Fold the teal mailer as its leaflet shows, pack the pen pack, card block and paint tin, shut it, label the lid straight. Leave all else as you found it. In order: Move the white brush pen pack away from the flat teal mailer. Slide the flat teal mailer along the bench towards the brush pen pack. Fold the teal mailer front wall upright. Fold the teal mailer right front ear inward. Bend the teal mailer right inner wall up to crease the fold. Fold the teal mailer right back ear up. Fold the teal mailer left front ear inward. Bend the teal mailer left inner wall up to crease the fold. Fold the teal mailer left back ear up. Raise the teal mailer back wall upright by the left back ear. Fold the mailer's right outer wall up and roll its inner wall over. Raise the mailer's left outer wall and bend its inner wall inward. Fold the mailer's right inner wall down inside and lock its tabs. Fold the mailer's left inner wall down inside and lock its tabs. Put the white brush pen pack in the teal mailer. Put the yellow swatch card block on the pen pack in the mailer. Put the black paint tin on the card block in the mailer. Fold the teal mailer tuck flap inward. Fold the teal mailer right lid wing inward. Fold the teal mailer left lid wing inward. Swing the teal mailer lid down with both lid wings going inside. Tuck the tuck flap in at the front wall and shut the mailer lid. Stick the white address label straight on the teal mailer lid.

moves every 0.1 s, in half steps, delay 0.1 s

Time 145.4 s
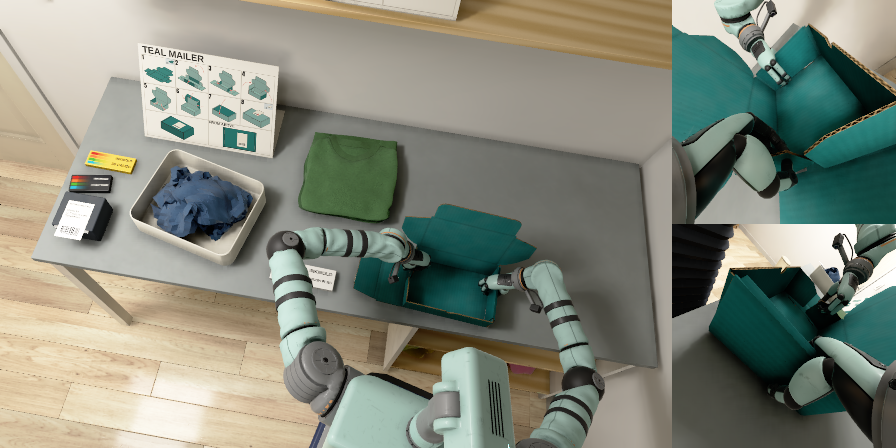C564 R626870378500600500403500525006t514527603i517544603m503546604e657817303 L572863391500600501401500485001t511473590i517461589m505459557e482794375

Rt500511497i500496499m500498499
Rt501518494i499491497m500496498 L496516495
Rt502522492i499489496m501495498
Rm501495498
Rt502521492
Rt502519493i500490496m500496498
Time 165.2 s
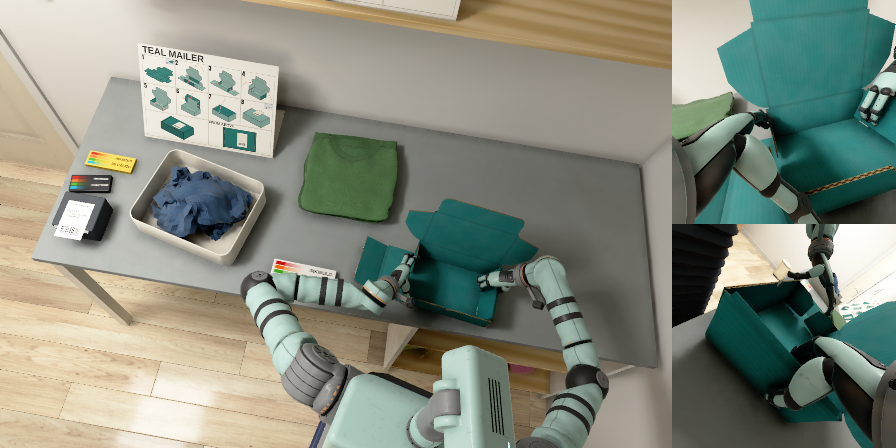C564 R626865378500600500403500523025t512520605i518559605m503558605e658815304 L570857379561579495483506402081t513531589i518390590m503389591e465820359

L500498507
Rm499500500 L500500500t500501499
L499500497
Le504494505
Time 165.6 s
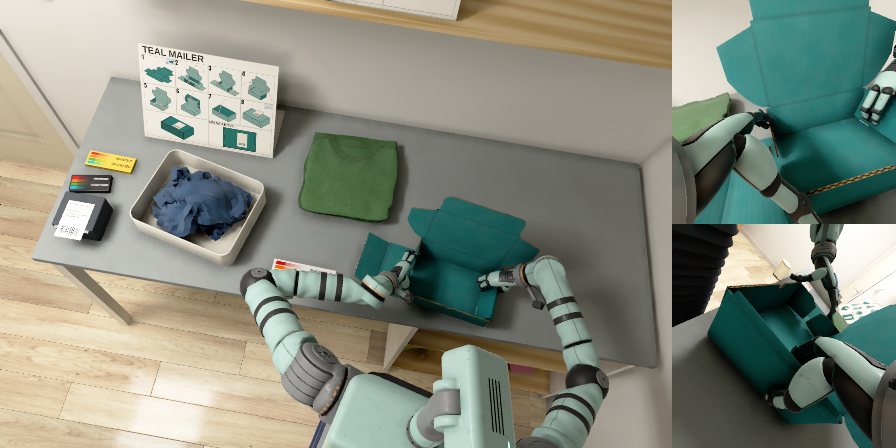C564 R626865378500600500403500523026t513520604i518559605m504558605e658815304 L570857381561579493481506402081t513531589i518390590m503389591e465818360

Ri499500500 Lt499500500
hold
Lt499500500
L499498497i500505504m500506504
L496498495496500499500
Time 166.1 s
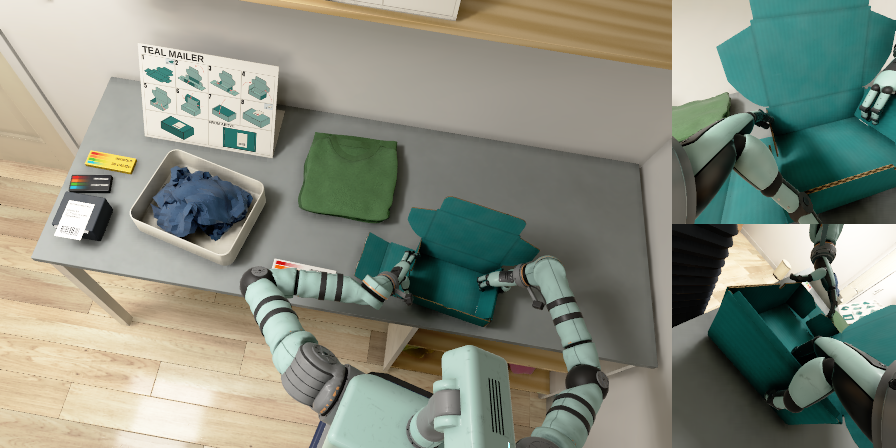C564 R626865378500600500403500523026t513520604i517559605m503558606e658815304 L570857381561579493481506402081t513532589i518390590m503389591e465817360

L495498492494502498500m500505504
L497500493495502497500t500496503m500501500
L497500493495500497500t500488508i499506503m501504501
Lt500480512i498513506m501508502
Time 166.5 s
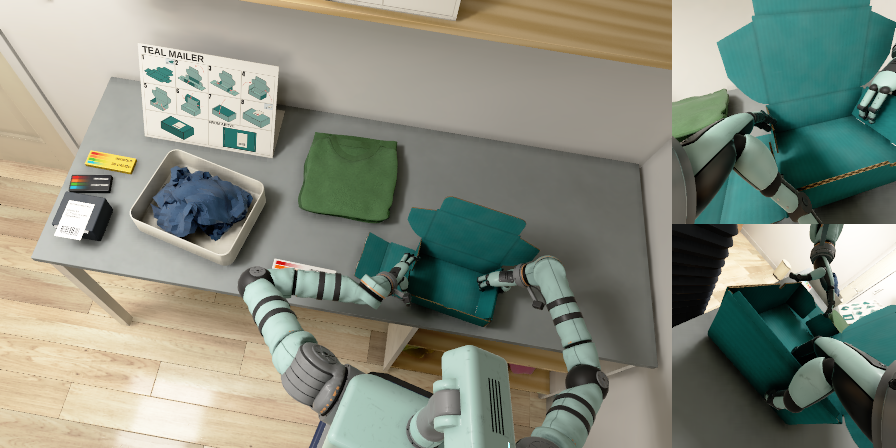C564 R626865378500600500403500523026t513520604i517559605m503558606e658815304 L570857380562578490480503402081t513530590i519394593m503394594e464816360

Lt501479511i498514506m501509503
Lt500486507i499509504m500506503
Lt500494502i499503501
Lt500497501i499501501m500502502
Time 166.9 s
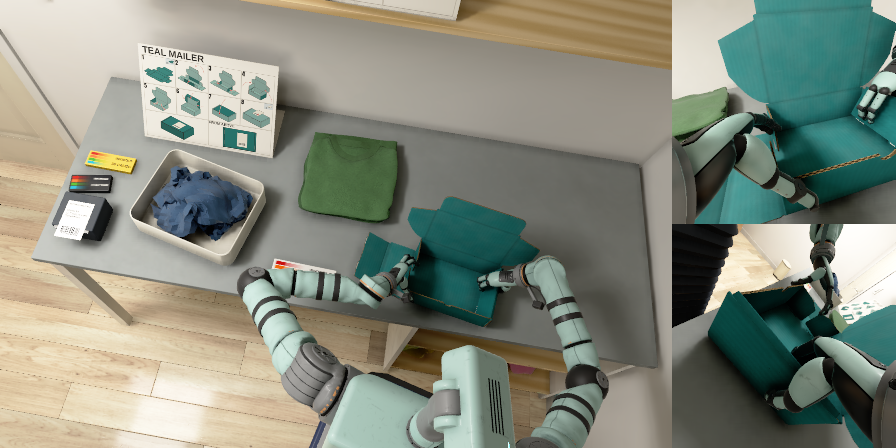C564 R626865378500600500403500523026t513520604i517559605m503558606e658815304 L569857380562577489480502402081t513510602i518408600m503401597e463816360

Lt500502499i499498500m501501502
Lt500507497i499494498m501497499
Lt499510496i500492497m501496499
Lt498513495i500489496m501496499
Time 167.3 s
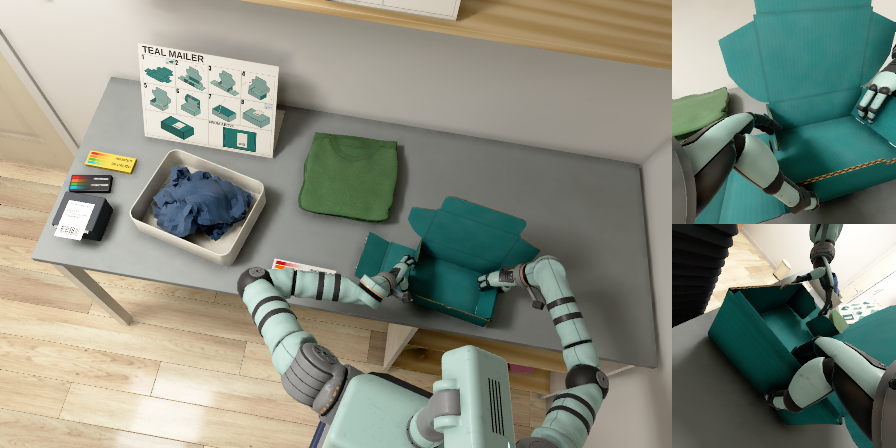C564 R626865378500600500403500523026t513519604i517559605m503558606e658815304 L569857380562577489480502402081t513512601i518406599m503400598e463816360

Lt497511494i500488494m501495498
Lt500508495i499490494
Lt500504497i499493495m501497498
Lt502501499
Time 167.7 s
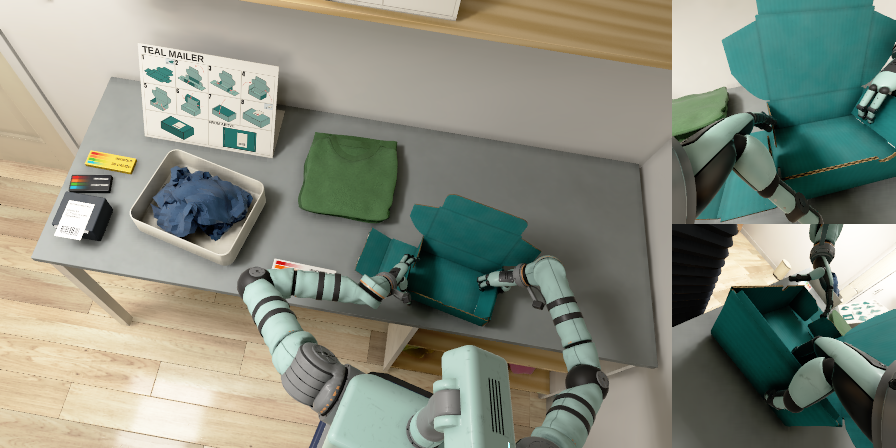C564 R626865378500600500403500523027t513519604i517559605m503558606e658815304 L570857380562577489480502402081t512525595i518394594m503394595e463816360

Lm501500500
L500488500502502501500t501500500i500503502m500502501
L500464500503506502500i500504503
L502450504505512503500
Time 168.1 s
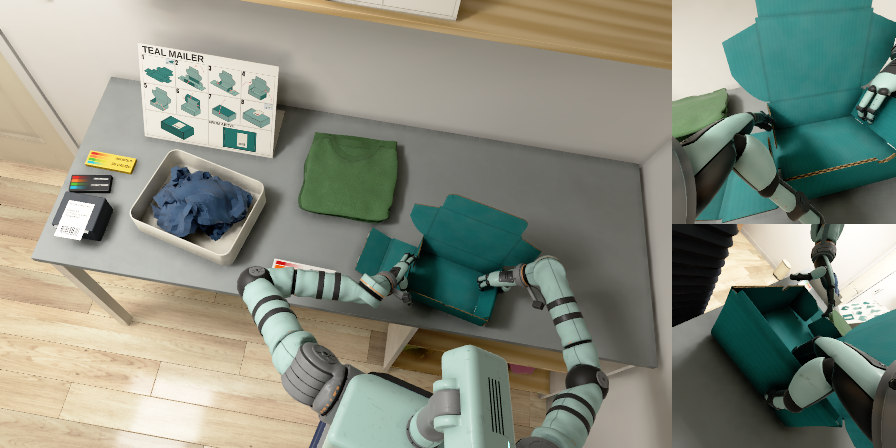C564 R626865378500600500403500523027t513519604i517559605m503558606e658815304 L570855380562578489479502402081t513526594i518393593m504394595e463816360

L503464509507522507500i500502501
L503480514511528509500
L504488517513530509500
L505490515513532509500
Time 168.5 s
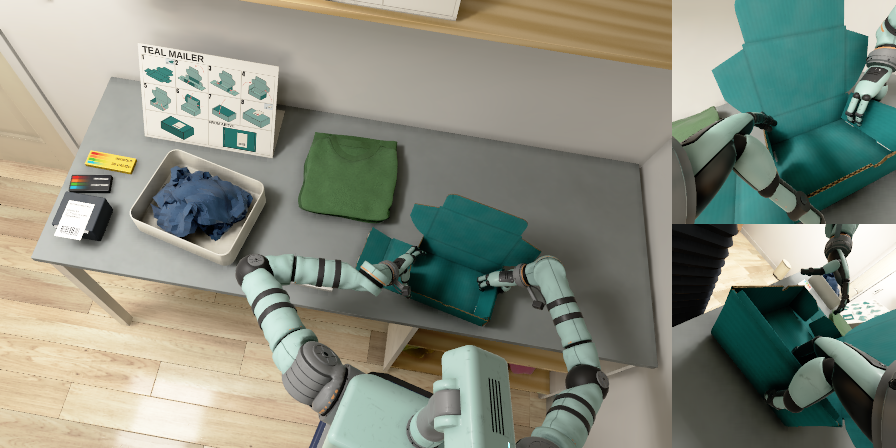C564 R626865378500600500403500523027t513519604i517559605m503558606e658815304 L570849382555582484462507408081t513525594i518396595m504395596e463806364

L503494514513532509500
L503496514513532509500
L503496514511532509500e520448520
L503494514511530509500e522442521
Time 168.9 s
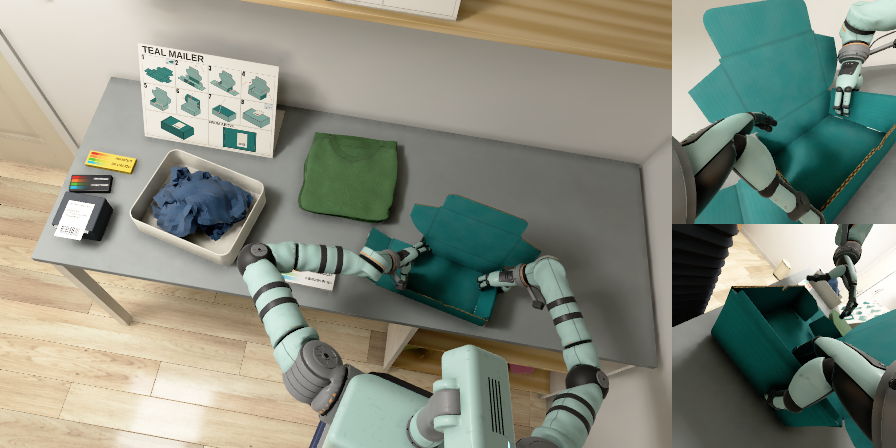C564 R626865378500600500403500523027t513519604i517559605m503558606e658815304 L571849386545587480440513421081t513525594i518396594m504395596e465798368

L504494512513530509500
L506496513513532509500
L506494513513532509500
L505496510512532510500
